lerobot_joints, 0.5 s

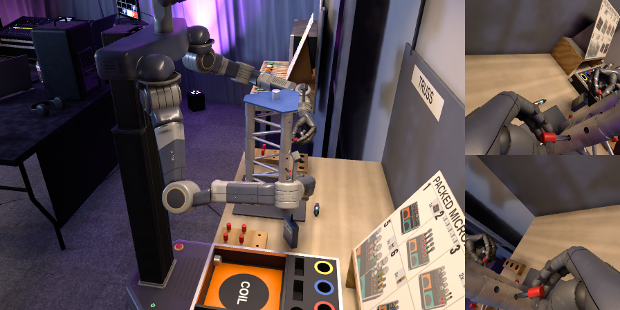R joints 53 37 -52 72 93 -86 10, 481 -146 188, -45 83 -33, 89 38 -26, 5, tips 14 35 124, 24 58 126, 6 53 125, -10 43 56, -22 42 51. L joints 57 64 -93 74 127 -63 2, 479 122 191, -51 -74 -43, -86 44 26, 7, tips 15 -35 124, 24 -58 125, 6 -55 125, -10 -43 56, -22 -42 51. Torso joints 608. Base. Camera 497 -1200 861, -17 85 -49, 98 19 -2
{"right_j1.pos": 52.6, "right_j2.pos": 37.5, "right_j3.pos": -52.0, "right_j4.pos": 72.1, "right_j5.pos": 93.3, "right_j6.pos": -85.8, "right_j7.pos": 9.5, "right_grip.pos": 6, "right_thumb_x.pos": 14.3, "right_thumb_y.pos": 35.2, "right_thumb_z.pos": 124.0, "right_index_x.pos": 23.9, "right_index_y.pos": 58.1, "right_index_z.pos": 126.0, "right_middle_x.pos": 6.0, "right_middle_y.pos": 52.8, "right_middle_z.pos": 125.0, "right_ring_x.pos": -10.0, "right_ring_y.pos": 42.6, "right_ring_z.pos": 55.8, "right_little_x.pos": -21.9, "right_little_y.pos": 42.1, "right_little_z.pos": 50.6, "left_j1.pos": 56.9, "left_j2.pos": 64.4, "left_j3.pos": -92.7, "left_j4.pos": 73.7, "left_j5.pos": 126.6, "left_j6.pos": -62.6, "left_j7.pos": 1.5, "left_grip.pos": 7, "left_thumb_x.pos": 14.9, "left_thumb_y.pos": -34.8, "left_thumb_z.pos": 124.0, "left_index_x.pos": 23.6, "left_index_y.pos": -58.5, "left_index_z.pos": 125.3, "left_middle_x.pos": 6.4, "left_middle_y.pos": -55.3, "left_middle_z.pos": 125.3, "left_ring_x.pos": -10.0, "left_ring_y.pos": -43.1, "left_ring_z.pos": 56.0, "left_little_x.pos": -21.9, "left_little_y.pos": -42.0, "left_little_z.pos": 50.8, "t1.pos": 608.0, "forward.pos": 0.0, "left.pos": 0.0, "turn_left.pos": 0.0}

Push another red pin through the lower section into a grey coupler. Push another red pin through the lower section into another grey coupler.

{"right_j1.pos": 52.9, "right_j2.pos": 35.8, "right_j3.pos": -52.5, "right_j4.pos": 74.7, "right_j5.pos": 92.1, "right_j6.pos": -85.1, "right_j7.pos": 10.9, "right_grip.pos": 0, "right_thumb_x.pos": 19.2, "right_thumb_y.pos": 45.2, "right_thumb_z.pos": 121.0, "right_index_x.pos": 21.7, "right_index_y.pos": 47.2, "right_index_z.pos": 122.0, "right_middle_x.pos": 6.0, "right_middle_y.pos": 53.8, "right_middle_z.pos": 125.0, "right_ring_x.pos": -10.4, "right_ring_y.pos": 42.1, "right_ring_z.pos": 56.3, "right_little_x.pos": -21.5, "right_little_y.pos": 42.1, "right_little_z.pos": 50.6, "left_j1.pos": 57.2, "left_j2.pos": 63.9, "left_j3.pos": -93.3, "left_j4.pos": 76.0, "left_j5.pos": 125.5, "left_j6.pos": -60.7, "left_j7.pos": 3.1, "left_grip.pos": 0, "left_thumb_x.pos": 15.8, "left_thumb_y.pos": -44.0, "left_thumb_z.pos": 121.7, "left_index_x.pos": 22.1, "left_index_y.pos": -51.9, "left_index_z.pos": 123.2, "left_middle_x.pos": 6.0, "left_middle_y.pos": -51.2, "left_middle_z.pos": 123.4, "left_ring_x.pos": -10.1, "left_ring_y.pos": -43.5, "left_ring_z.pos": 56.0, "left_little_x.pos": -21.6, "left_little_y.pos": -42.0, "left_little_z.pos": 50.7, "t1.pos": 608.1, "forward.pos": -0.1, "left.pos": -0.1, "turn_left.pos": 0.0}
